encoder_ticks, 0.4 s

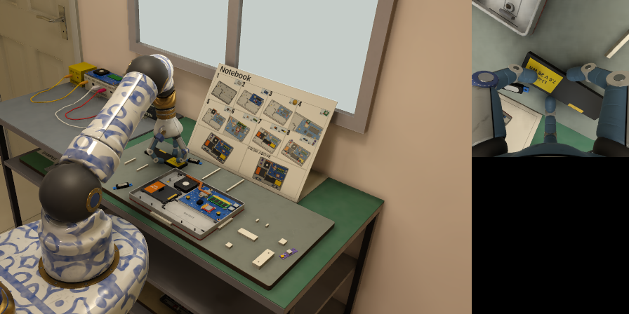R joints -17 62 25 63 -33 66 -44, 585 250 23, 0 -17 -99, 0 99 -17, 48, tips 0 -29 133, 29 17 135, -29 17 135. Torso joints 519. Base. Camera -360 -677 812, 70 50 -50, 61 -79 7
1858,2757,2330,2766,1670,2803,1544,48,0,-29,133,29,17,135,-29,17,135,519,0,0,2048

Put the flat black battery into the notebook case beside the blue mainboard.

1858,2758,2329,2766,1670,2803,1544,17,0,-13,125,3,2,118,-3,2,118,519,0,0,2048
